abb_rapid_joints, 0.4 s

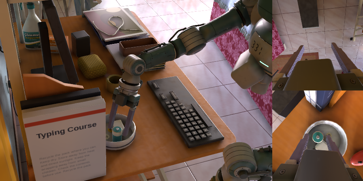R joints 56 10 -38 37 45 -67 -26, 511 -140 67, 28 22 -93, 60 -80 0, 50. L joints 59 46 -58 75 68 -92 22, 397 295 121, 0 0 -100, 0 -100 0, 80. Torso joints 561. Camera 775 641 870, -30 -73 -61, -94 34 5
T_ROB_R: MoveAbsJ [56.4,10.0,-37.9,37.3,45.2,-66.9,-25.9], vmax, fine, tool0;
T_ROB_R: g_MoveTo 50.0;
T_ROB_L: MoveAbsJ [59.3,46.1,-58.3,74.6,67.8,-92.4,22.2], vmax, fine, tool0;
T_ROB_L: g_MoveTo 80.0;
Set_torso [561.1];

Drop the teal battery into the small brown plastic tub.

T_ROB_R: MoveAbsJ [56.4,9.3,-37.8,35.2,45.2,-65.4,-26.9], vmax, fine, tool0;
T_ROB_R: g_MoveTo 10.0;
T_ROB_L: MoveAbsJ [59.3,46.1,-58.3,74.6,67.8,-92.3,22.2], vmax, fine, tool0;
